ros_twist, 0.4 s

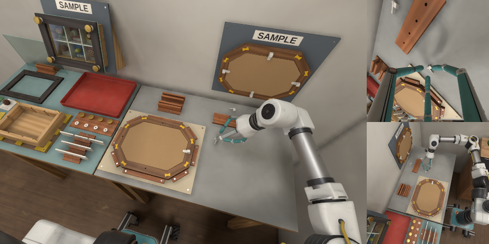R 592 -310 897, 12 42 -90, -95 -21 -23, 27, tips 0 -20 200, 17 10 200, -18 10 199. Base. Camera 186 -238 1583, 53 13 -84, 25 -97 1

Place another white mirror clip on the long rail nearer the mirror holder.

twist: {linear: {x: -0.007, y: -0.040, z: 0.001}, angular: {x: 0.58, y: -0.90, z: 1.01}}
gripper: {position: 0.027}
thumb: {thumb_x: 0.000, thumb_y: 0.000, thumb_z: 0.000}
index: {index_x: 0.000, index_y: 0.000, index_z: 0.000}
middle: {middle_x: 0.000, middle_y: 0.000, middle_z: 0.000}
cmd_vel: {linear: {x: 0.000, y: 0.000}, angular: {z: 0.000}}
